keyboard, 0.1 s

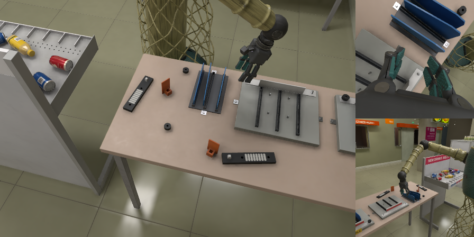R 277 866 816, -28 96 -2, -6 0 100, 58. Base. Camera 990, 0 83 56, 100 -1 0

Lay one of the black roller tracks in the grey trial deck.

> a27 f1 s1 q4
